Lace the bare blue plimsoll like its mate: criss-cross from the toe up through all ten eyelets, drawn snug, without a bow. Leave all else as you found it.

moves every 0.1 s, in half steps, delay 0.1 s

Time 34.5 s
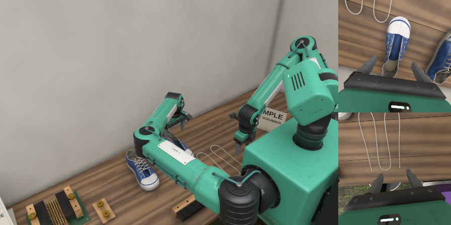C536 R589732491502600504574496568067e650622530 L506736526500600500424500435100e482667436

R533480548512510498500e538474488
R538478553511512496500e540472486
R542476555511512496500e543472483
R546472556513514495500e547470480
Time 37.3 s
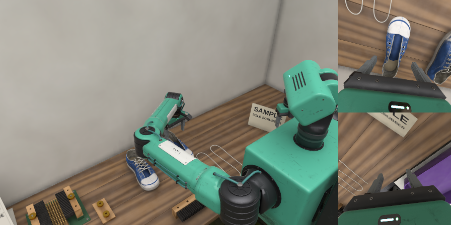C536 R645725523499600501599500511067e731646494 L507736526500600500424500435100e482667436

R456516474491486508500
R454514475491486506500
R454510475493484504500e474554534
R452506477495482505500e469544535
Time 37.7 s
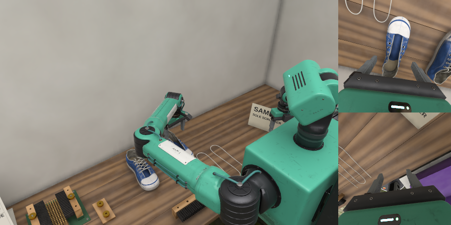C536 R636729518494600493598507521067e728658499 L506736526500600500424500435100e482667436

R452504477496480503500e465532538
R455500479496480503500e463528536 L499498496
R457498480498480500500e463522536
R461498481498480500500e458516535
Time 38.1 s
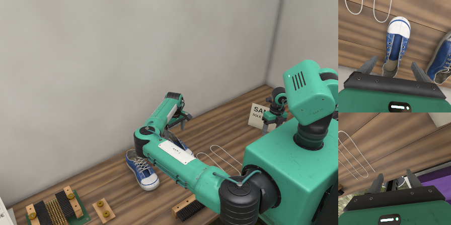C536 R626730514493599489593511535067e721666507 L506736526500600500424500435100e482667436

R464494483500482500500e460510533
R466494485502482498500e460510533
R470494486502482498500e459504531
R473492487502482498500e461500529
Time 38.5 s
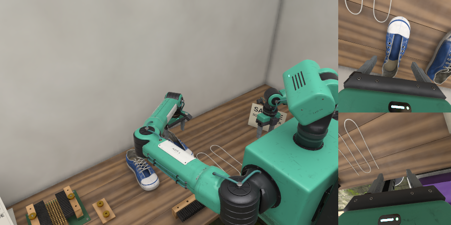C536 R618730511495599488587510548067e713669514 L506736526500600500424500435100e481667436

R478490490503484495500e465492528
R480492492503486495500e465490526
R482492492503488495500e468492523
R486492493503488495500e469494519
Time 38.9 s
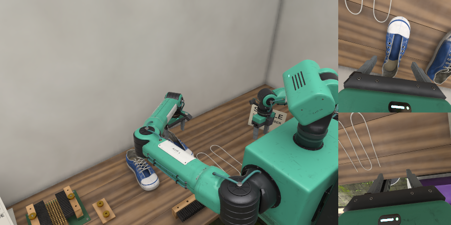C536 R612729509500599489581507559067e705667520 L506736526500600500424500435100e481667436

R489492494504488497500e475490515
R489492496504490497500e477488515
R491492496504492497500e478490513
R493494495504494497500e480494510
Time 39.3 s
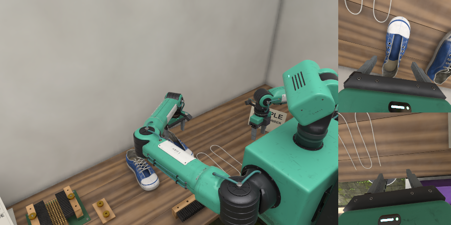C536 R610727509504600492576503565067e700665523 L506737526500600500424500435100e481667436

R495496497502496498500
R498496498502496498500
Re489492504
R499496496
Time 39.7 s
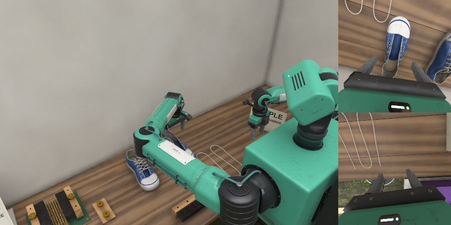C536 R609727509506600493573500568067e697664525 L506736526500600500424500435100e481667436

hold
hold
hold
R486498481
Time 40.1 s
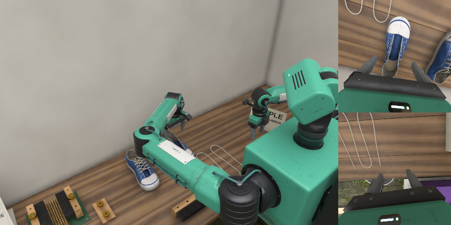C536 R609726508506600494573500569067e697663525 L506736526500600500424500435100e482667436

R467498460
R449498439
R437498425
R434498418e393510535
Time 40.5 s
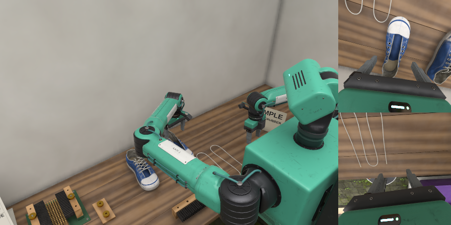C536 R600726499506600494573500569067e688664529 L506736526500600500424500435100e482667436

R434500418
R434506418
R434516420
R442536426
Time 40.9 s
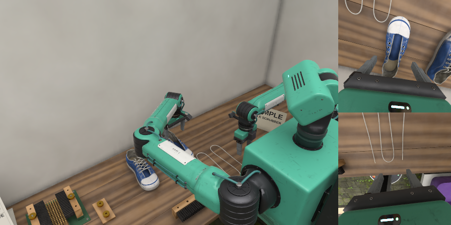C536 R586728482506600494573499569067e663668536 L506736526500600500424500435100e481667436

R450556437e409540494
R461576449
R469588459
R472590465
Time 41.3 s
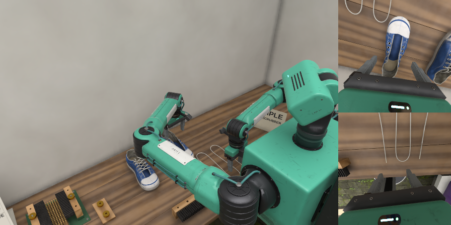C536 R575742469507600494573499569067e642677535 L506736526500600500424500435100e482667436

R475586468
R481572475
R488548482
R494524489
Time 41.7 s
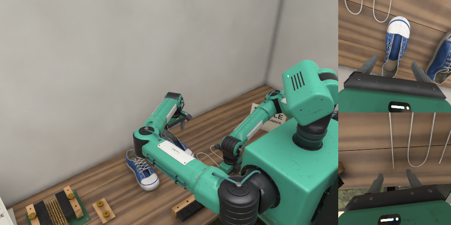C536 R570759463507600494573499569067e634690530 L506736526500600500424500435100e481667436

hold
hold
R502498500
hold
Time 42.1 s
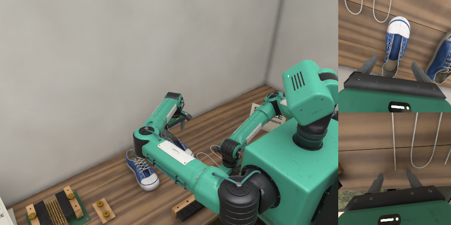C536 R570761463506600494573500569067e632692529 L506736526500600500424500435100e481667436

hold
hold
R502502500500500500483
R502508502500500500465
R502510502
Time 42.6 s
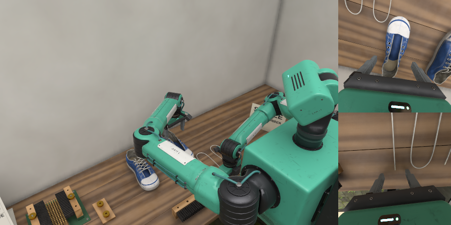C536 R570762463506600494573500569050e633692529 L506736526500600500424500435100e481667436

R502508502500498500474
R502508502
R502508500e500498502
R502504500
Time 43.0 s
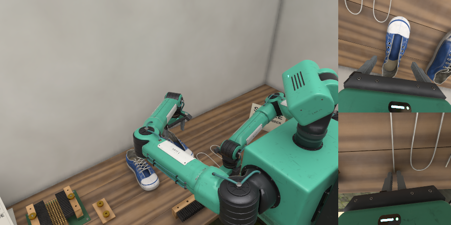C536 R570764464506600493572500569013e634693529 L506736526500600500424500435100e481667436

hold
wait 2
R500502498
R500506498
R502510498
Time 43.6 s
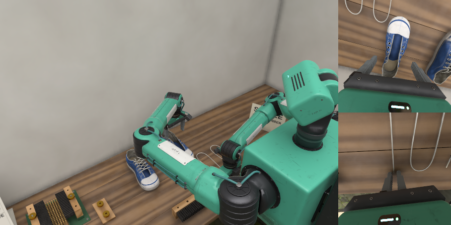C536 R570764464506600494572500569013e634693529 L506736526500600500424500435100e481667436

R502510498
R502498498
hold
hold
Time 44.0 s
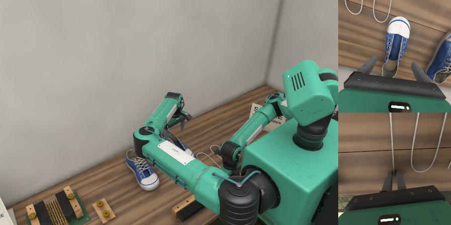C536 R571766463506600494572500569013e634693529 L506736526500600500424500435100e481667436

hold
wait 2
R500498498500500500487
hold
hold
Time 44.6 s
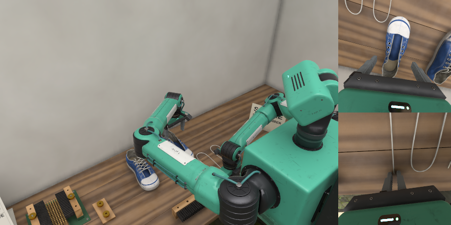C536 R571766463506600493572500569013e634693529 L506736526500600500424500435100e481667436

hold
hold
hold
R500474500502500500500 L498488488498490492500
R496450503504496501500 L492480479499480484500
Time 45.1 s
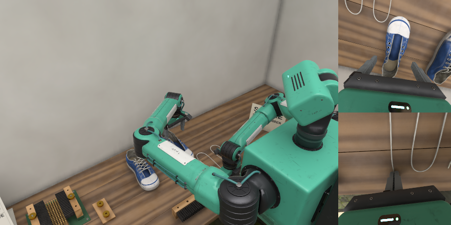C536 R571765464506600494572500569001e634693529 L506736526500600500424500435100e481667436

R484440512509484502500 L488474474498474482500
R472442524515474501500 L490474471498472480500
R467448529516470501500 L490472473497470478500
R465452530519468502500 L488472474497470478500
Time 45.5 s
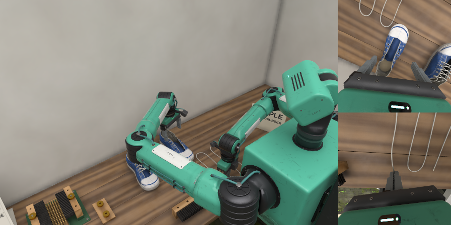C536 R566753468505600502562495578001e629686531 L504731521515599500440509421100e476668431

R465454530519468502500 L488470474498472480500
R466454532519468502500 L490470473498472480497
R464456532519468504500e474448501 L491472475497470478500
R462456532519468504500 L491474477497470478500
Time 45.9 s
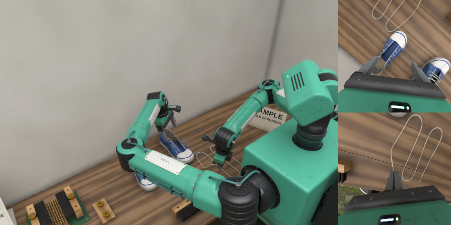C536 R558743475501599517541484590001e622675531 L501725515530595503461515409097e469669422

R460456533519468502500 L494476479497472478500
R458458535517468503500 L494476481499472478495
R455458538517468503500 L494476483499472478500
R451458539519468504500 L496476482497472478494
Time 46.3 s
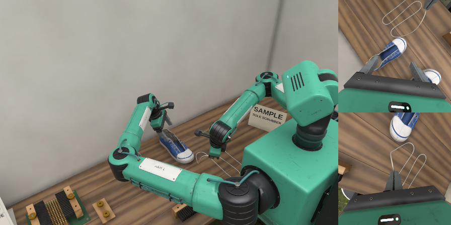C536 R549734483493595529519472594001e617665531 L499720511544589510485518403092e464671414

R449462539519470504500 L499478484497474478500
R446462544517470503500 L499480486499472478493
R442464547517468503500e493460495 L500480488499472478500
R438464548519468504500 L501482487497474476491e489514468
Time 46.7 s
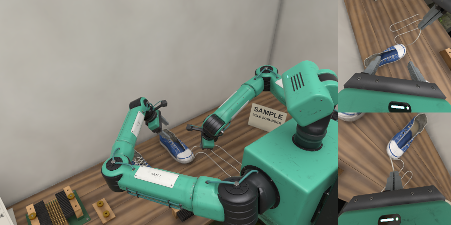C536 R537726493483591539497460592001e615656530 L498716508555581520509517402079e459674405

R435464550519468504500 L502482489499474476500
R433464553517468505500 L503484493499472478491
R431468553517468505500 L505488493499472476500
R433466553519470504500 L503486495499474476490
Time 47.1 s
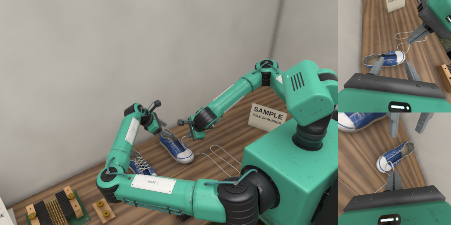C536 R522719504470584545476448582001e613648529 L498712506564570531532512406061e457677397

R443472542517474503500 L505486493499474476500
R459478531511480502500 L505484493499474478493
R479486517507488503500 L503486495500476480500
R495492505502496502500 L504488497500480482500
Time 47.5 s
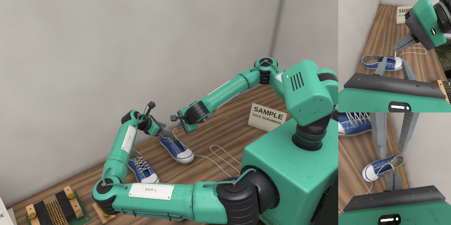C536 R510713513461579548464439571001e611645528 L499710505568559544552504415044e455681389

R504498499 L504492497500488490500
hold
hold
L504500499500500500500
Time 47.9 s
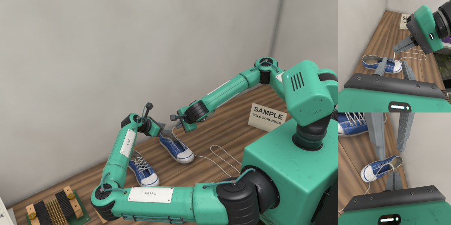C536 R510713513460578548463439570001e612645528 L499708505568554549558500419044e454682385

hold
hold
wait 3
L504498501
R504498499
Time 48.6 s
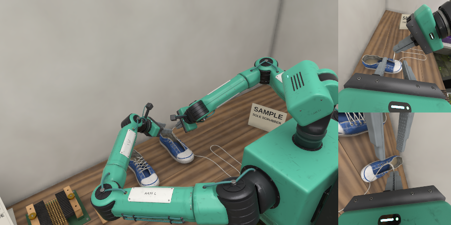C536 R510713513460579548463439570001e612645528 L499709505568554549558500419044e454682384

hold
hold
hold
L511504506500500500496
L519510512500500500493
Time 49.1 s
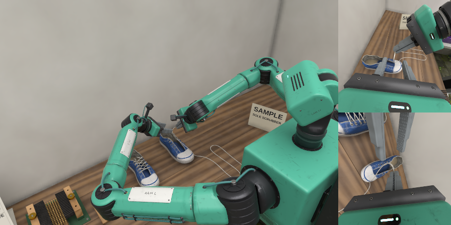C536 R510713513460579548463439570001e612645528 L499709505568554549558500419044e454682385

L524514516
L524514517500500500497
L522514516
R502498500 L521510512
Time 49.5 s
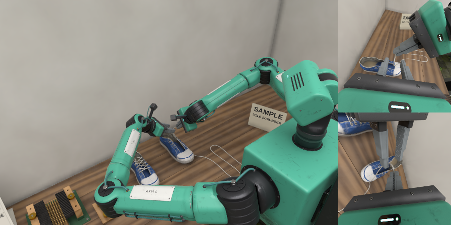C536 R510713513460579548463439570001e612645528 L504712509568554549558500419034e456684388

L514504507
hold
hold
L502498498500500500466
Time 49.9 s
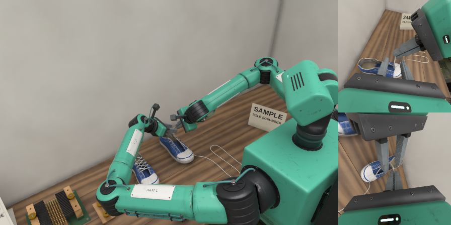C536 R510713513460579548463439570001e612645528 L506713510568554549558500419034e457685390

hold
L502498500
hold
hold
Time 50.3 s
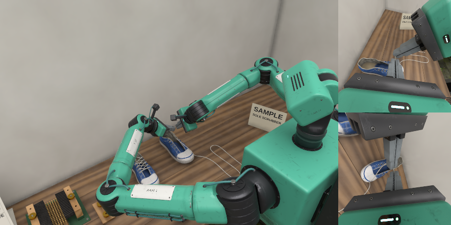C536 R510713513460579548463439570001e612645528 L506714510568554549558500419001e457685390

hold
R506498501500500500513
R511498504500500500520
R516496509
R521496512
R516496509
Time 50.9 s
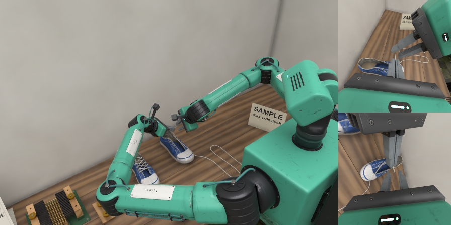C536 R512713514460579548463439570021e613645529 L506714510568554549558500419001e457685390

R507498503
hold
hold
hold
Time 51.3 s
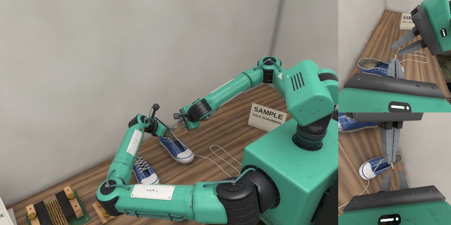C536 R513713515460579548463439570021e615645530 L506713510568554549558500419001e457685390

hold
R506508517490496500500 L501514494502498512500
R509518535480492500500 L496534491503496524500
R514524546472490502500 L496544489502494528500
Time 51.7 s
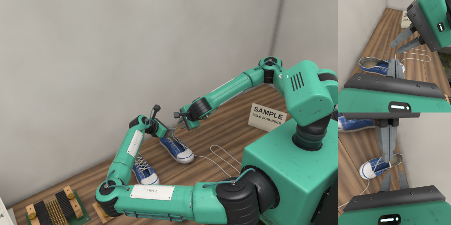C536 R514715518460581543462443573021e617646530 L505716509565558550559504419001e456685390

R514526548468488503500 L496546489502494530500
R514528548467488501500 L493546487503494532500e492478493
R511530543469488500497 L491546486503494532500
R507536531469488500500 L492546483503494532500
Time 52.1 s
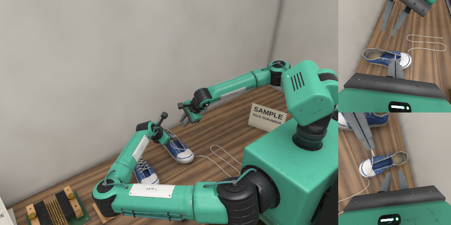C536 R516721528457588519455461581020e629652534 L503726507547569554560520422001e454681387

R502542520467490501495 L493546485501494533500
R495546507468490503500 L491544488503494532500
R490550492468488505495 L492546489503494532500
R484558473468488505500 L496546501502494530500
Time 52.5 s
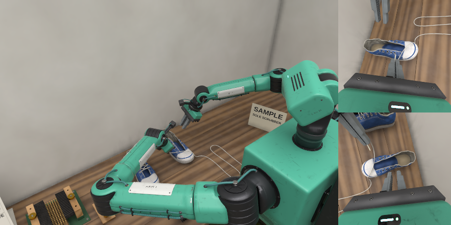C536 R516731532455589493449481584007e632662535 L501737504527577557556536425001e454678386

R478564462470488502493 L503544514502494528500
R481556465474490503500 L507536523503496522500
R486540470480494502500 L508526527501496514500
R495520485490498502500 L508512517
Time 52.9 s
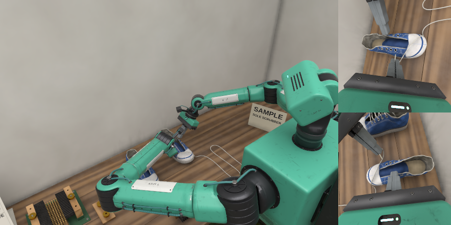C536 R511743525454584471443497582000e628677533 L502746508511580560551547428001e456682392

R498504492 L505502505500500502500
R502498498500500500500
hold
R502498500
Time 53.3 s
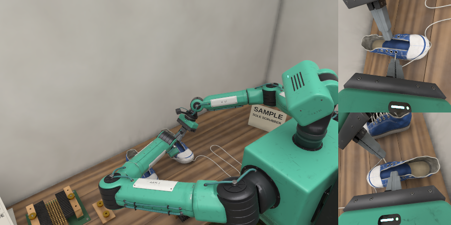C536 R510745523454583468442500582000e627680532 L502747509509580560551548428001e457683394

hold
L502498498
hold
hold
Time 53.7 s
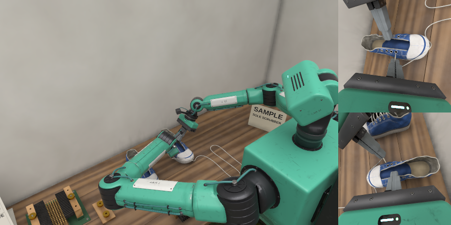C536 R510745524454583468442500582000e627680532 L502747509509580560551548428001e457683394

L502498500500500502500
L504500499499496506500
L504504501498492509500
L505504505499494506500
L508504507
